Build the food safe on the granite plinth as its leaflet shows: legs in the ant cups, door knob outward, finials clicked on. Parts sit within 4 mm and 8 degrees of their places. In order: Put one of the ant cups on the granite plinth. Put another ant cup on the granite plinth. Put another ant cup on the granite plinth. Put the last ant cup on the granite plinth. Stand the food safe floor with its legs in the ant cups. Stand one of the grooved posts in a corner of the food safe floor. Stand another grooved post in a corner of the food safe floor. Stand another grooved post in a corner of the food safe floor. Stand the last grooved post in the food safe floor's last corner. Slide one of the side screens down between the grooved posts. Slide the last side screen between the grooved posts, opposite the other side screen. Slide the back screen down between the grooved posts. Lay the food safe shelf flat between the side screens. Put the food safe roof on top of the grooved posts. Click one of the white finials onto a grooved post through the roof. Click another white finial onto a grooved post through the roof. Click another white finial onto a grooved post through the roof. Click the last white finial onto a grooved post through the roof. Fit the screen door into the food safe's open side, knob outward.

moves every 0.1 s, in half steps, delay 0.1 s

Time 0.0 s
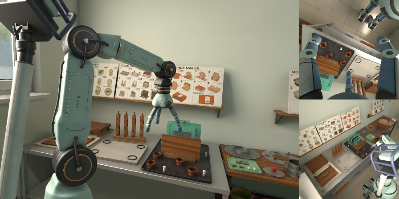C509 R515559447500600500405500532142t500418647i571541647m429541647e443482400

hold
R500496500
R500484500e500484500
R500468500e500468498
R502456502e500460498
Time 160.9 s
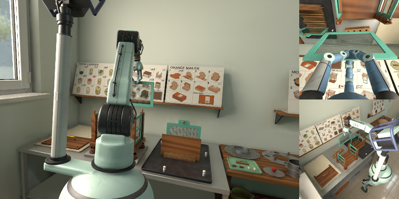C509 R471515563506598520428490569000t500494645i505503645m489507646e471467466

R406488488498498502500
R442504491
R474520497
R494518500
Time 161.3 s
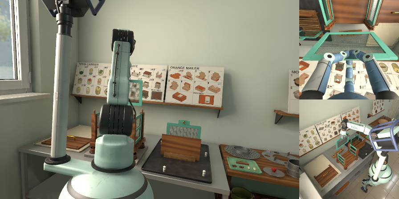C509 R457516561505598519427491568000t500494645i505503645m489507646e466466465

hold
hold
hold
hold
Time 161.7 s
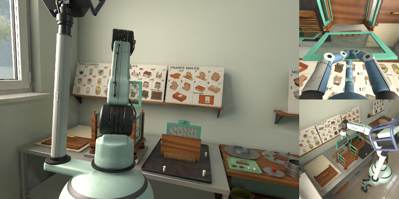C509 R457516561505598519427490568000t500494645i505503645m489507646e466466465

R502500498498502502500
R504502494496504504500
R504504492
R502506496
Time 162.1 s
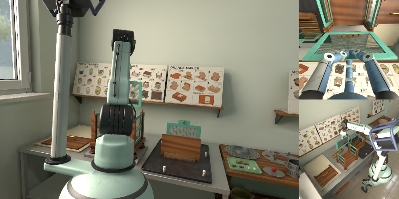C509 R457517560504598517429490569000t500494645i505503645m489507646e467466465

R500510498
R500512500
R500510500500502500500
R500510500
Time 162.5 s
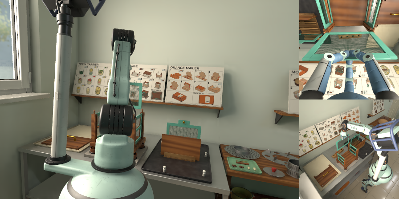C509 R457519560504598517429490570000t500494645i505503645m489507646e467466464

R500510500500500500500
R500512500
R500512500
R500510500
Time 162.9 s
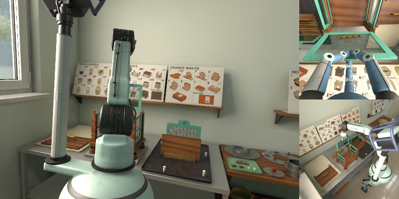C509 R457522560504598517429491570000t500494645i505503645m489507646e467466464

R500510500
R500512500
R500512500
R500510500
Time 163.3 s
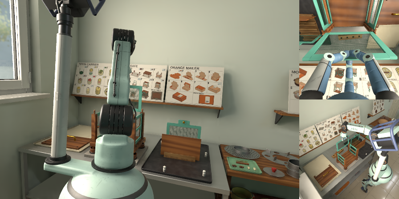C509 R457524560504598517429491570000t500494645i505503645m489507646e467466464

R500510500
R500510498
hold
hold
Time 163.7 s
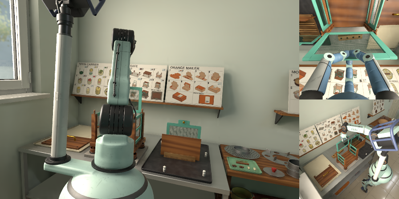C509 R457526560504598517429490570000t500494645i505503645m489507646e467466464

R500504500
R500526500
R500552500
R500570500
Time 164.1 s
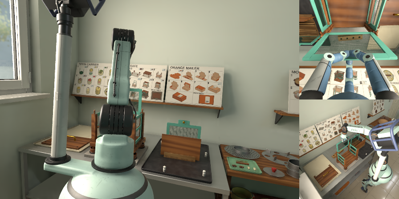C509 R457532560504598517429491570000t500494645i505503645m489507646e467466464

R500582500
R500584500
R500584498
R500586498
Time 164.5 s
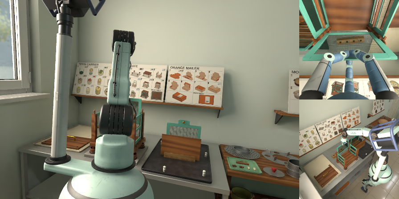C509 R457551560504598517429491570000t500494645i505503645m489507646e467468467

R500582500
R500568500
R500550500t500518488
R500534498
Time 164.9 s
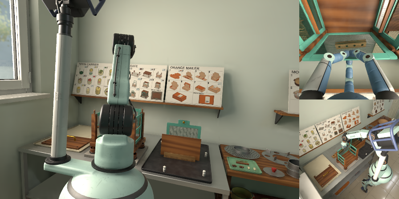C509 R457566561504598517429491570000t500494645i505503645m489507646e466470471

R500526498
R500512500
R500502500
hold
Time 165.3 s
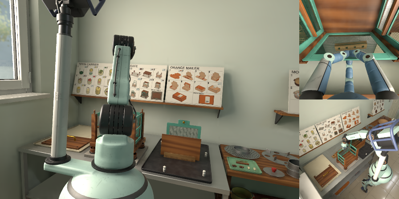C509 R457569560504598517429490570000t500494645i505503645m489507646e466471472

hold
Rt500514492i482490487m520488487
Rt500505497i493496496m507496496
Rt500499500i501500500m499500500
Rt500497500i503502500m497501500
Rt500496500i504503500m496502500
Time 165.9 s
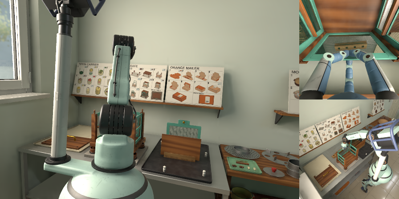C509 R457569560504598517429490570005t500492646i507504646m487508647e466471472

Rt500492500i507505500m494503499
Rt500492501i507504501
Rm498501500
Ri503502501m502499501
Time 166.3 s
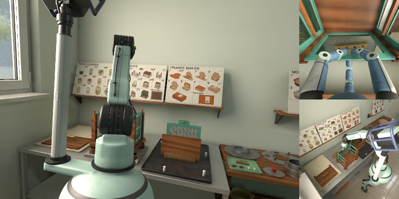C509 R457569560504598517429490570020t500484646i514508646m482510646e466471472

hold
R500498500t500497500i503502500m501500500
R500482500
R500464500i502501500
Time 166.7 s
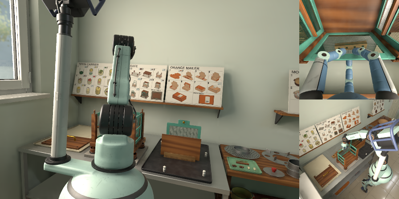C509 R457568560504598517429490570022t500481647i517510646m484510647e466471471

R500450500m499500500
R500446500m499500500
R500454500
R500470500
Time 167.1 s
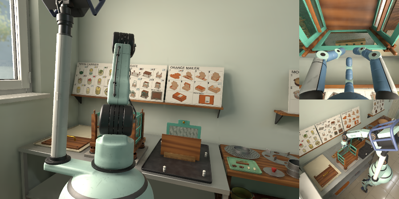C509 R457557560504598517429490570024t500480647i517510647m483510647e467468468

R500484502
hold
hold
hold
B499500500
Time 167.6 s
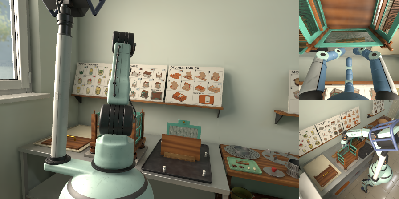C509 R457555560504598517429490570024t500480647i517510647m483510647e467468468

B491496500
B478490500
B468485500
B466484500
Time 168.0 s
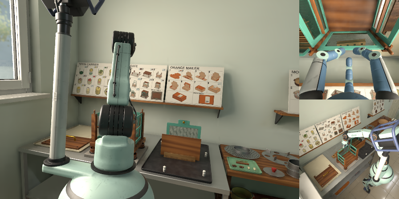C509 R459555552504599517429491570024t500480647i517510647m483510647e468468459

B475489500
hold
hold
hold
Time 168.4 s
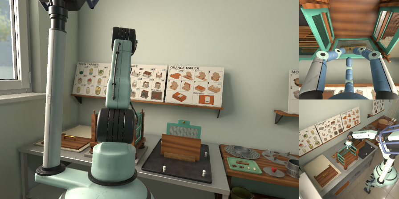C509 R460554545504598517429490570024t500480647i517510647m483510647e469468452

hold
hold
hold
hold
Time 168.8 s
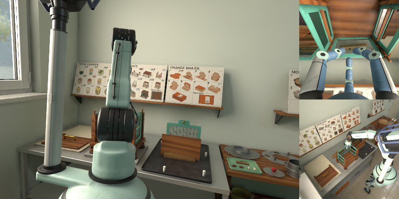C509 R460555545504598517429490570024t500480647i517510647m483510647e469468452

hold
hold
R500500498
R506500498500506502500
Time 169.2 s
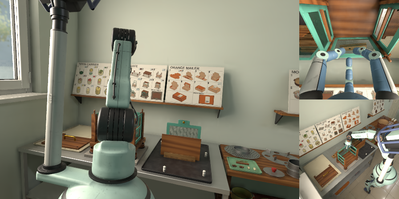C509 R460555545504598517429490570024t500480647i517510647m483510647e469468452

R526504495500524504500
R548510492500544508500
R565512489500558510500
R573512485498568510500
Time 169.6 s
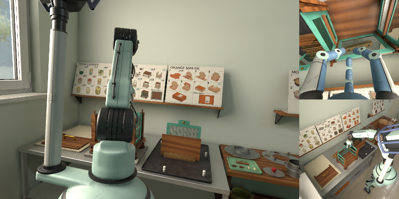C509 R469556543503599516453487588024t500480647i517510647m483510647e473468451

R577514486498570510500
R577514486500570510500
R577514486500570510500
R575514485498570510500
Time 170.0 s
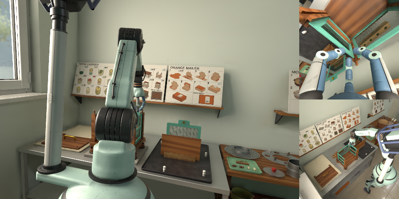C509 R486559540503599513506487599024t500480647i517510647m483510647e478468451

R575514485498570508500
R575514485498568508500
R575514485498568508500
R573514487498570506500
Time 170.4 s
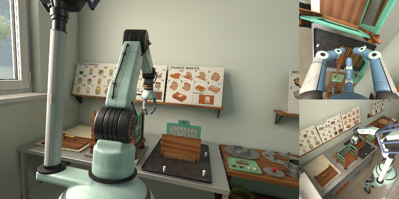C509 R503563537501600510557491582024t500480647i517510647m483510647e485469452

R575514485498570506500
R575514485498570506500
R575516485496570504500
R573520485496568504500
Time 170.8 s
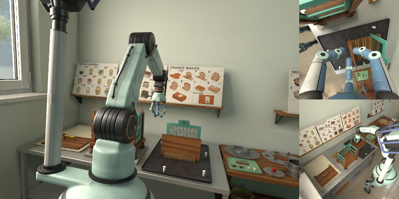C509 R519566534501600507591496541024t500480647i517510647m483510647e491472454

R573524487498570504500
R571528487498572504500
R569532487496570502500
R567534487496568502500
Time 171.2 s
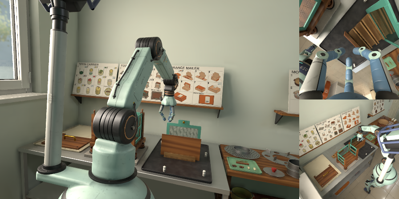C509 R535572531501600503599500488024t500480647i517510647m483510647e499476457

R567534487498570502500
R567536487498570502500
R563542487496564500500
R551544488496552500500
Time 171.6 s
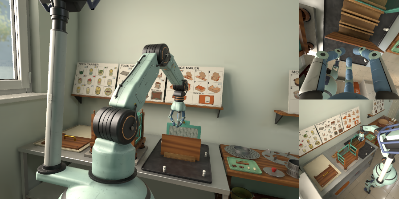C509 R549580528500600501580501440024t500480647i517510647m483510647e508483461

R530542493498532500500
R512532499500512498500
R502518500500504498500
hold
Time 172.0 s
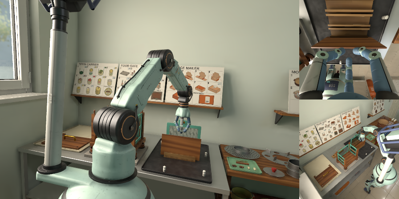C509 R554587527500600500570500429024t500480647i517510647m483510647e511487463

hold
R500518502498500500500
R498538504496500502500
R498544504496500502500
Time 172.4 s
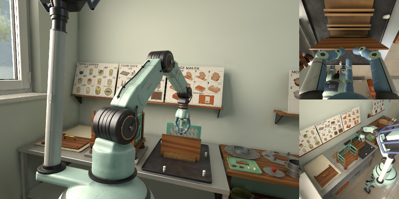C509 R553591527499600498570499429024t500480647i517510647m483510647e512489464

R500542502
R500536500
R500528500500500500500t500505500i496498500m505498500
R498518500
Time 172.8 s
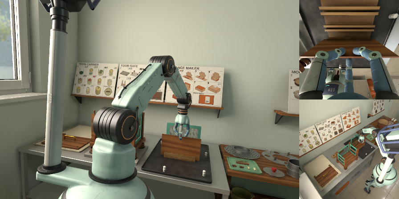C509 R553599528499600497570499428023t500481647i517510647m483510647e513494467

Rt500505500i496498500m505497500
Rt500505500i496497500m505497500
Rt500505500i496497500m505497500
Rt500505500i496497500m505497500
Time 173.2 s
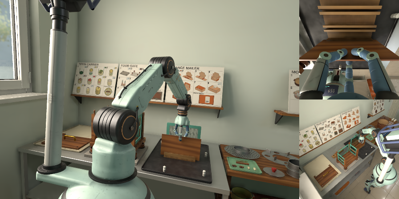C509 R553600528499600497570499428010t500487647i512507647m489507647e513494467

Rt500499500i495498500m501499500
Rt500499500i495498500m500500499
Ri494498499
Rt500501499i496498499m503498498
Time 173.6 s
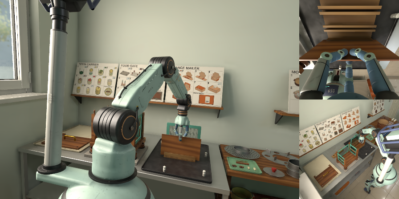C509 R553600528499600497570499428008t500487647i508504647m488507648e513494467

Rt500509496i489494493m513492493
Rt500517491i481490485m523487485
Rt500521488i475487479m529484479
Rt500518489i476489481m528484479
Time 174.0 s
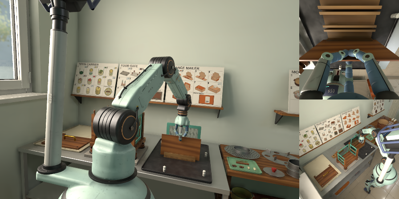C509 R553600528499600497570499428001t500492645i505501645m490506647e513494467

Rt500518489
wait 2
R500486500
R502472500
R502464500
R498464502
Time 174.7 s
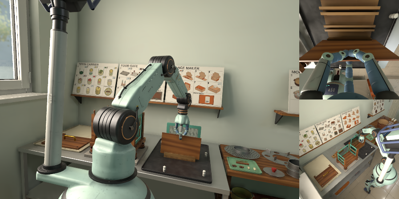C509 R553596528499600497570499428001t500492645i505501645m490506647e513492466

R489456512508500500500
R475448525520502503500
R454446546536504506500
R435444565552506504500
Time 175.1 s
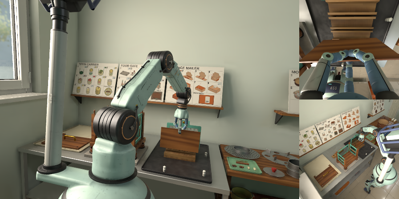C509 R549586532498600508569508428001t500492645i506501645m490506647e508484461

R437436565558512501500
R447422556558516497500
R462408536557522489500
R471398517553526480500
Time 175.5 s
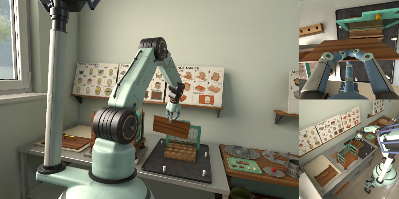C509 R536571547501587548563537431001t500492645i506501645m491506647e497470449

R472392491545528472500
R467392472540526468500
R444406461532520467500
R420428456523514469500
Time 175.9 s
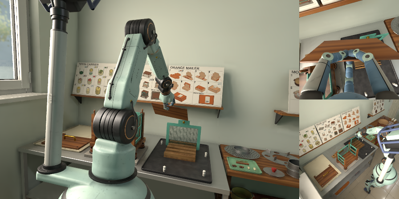C509 R530547544529564571558547434001t500492645i506501645m491506647e483458431

R402450457517510477500
R388468461513504485500m526483480
R382482465506498490500
R379490468502492494500
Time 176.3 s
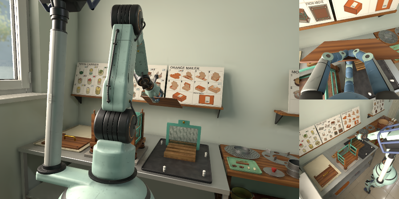C509 R508537535542549576562546436001t500492645i506501645m491506647e475454416

R379496476502488496500
R375498480500484498500
R375500484498480500500
R374502486498478500500
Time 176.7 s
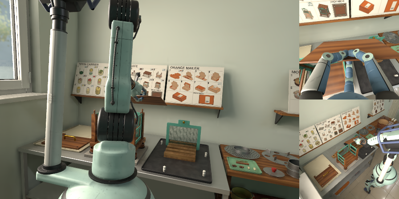C509 R482536529537547580568544442001t500492645i506501645m490506647e475454411

R374504492498478500500
R380508498498478500500
R406518502500480502500
R432528503500484502500
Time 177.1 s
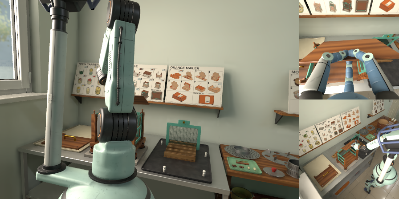C509 R456537526525548584577543452001t500492645i506501645m490506647e473454415

R466536502
R486536501
R496522502
R500506500
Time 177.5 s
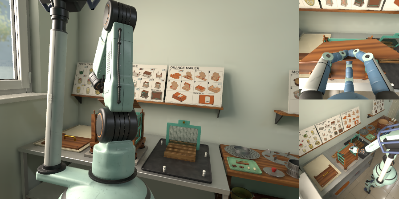C509 R449545527521549585579543456001t500492645i506501645m490506647e469455420

hold
hold
hold
R496508504502500504500
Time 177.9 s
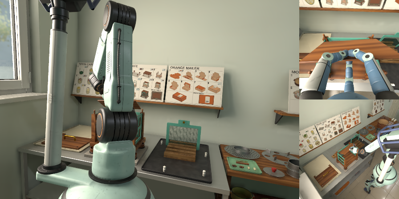C509 R449545526521549585579543456001t500492645i506501645m490506647e470455420

R496516506502504506500
R496520506502504508500
R494522506504504508500
R496534502
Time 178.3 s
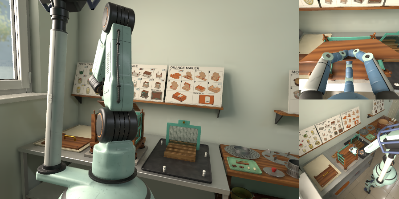C509 R448548528520549585575548455001t500492645i506501645m490506647e467456424

R498548500
R500564500
R500574500
R500576500
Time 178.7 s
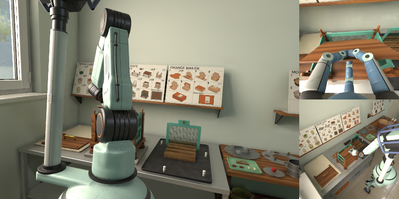C509 R448560528520548585574549454001t500492645i506501645m490506647e461460435

R500574500
R502566500
R502560500
R500554500
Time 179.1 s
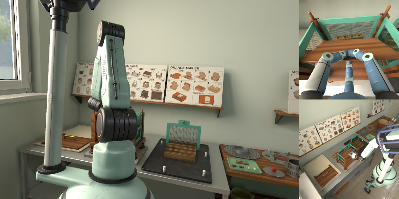C509 R448576528520548585574549455001t500492645i506500645m490506647e455468448

R500548500m527483479
R500538500i476490482
R500528500t500513492i481492487m522487484
R500514500t500505497i493497496m509495495
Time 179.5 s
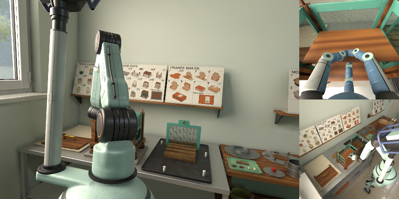C509 R448586528521548585574549455002t500492645i506499644m488506648e451474456

Rt500499500i501501500m500500499
Rt500497500i503502500m498501499
Rt500496500i504503500m497502499
Rt500494500i508507501m496502498
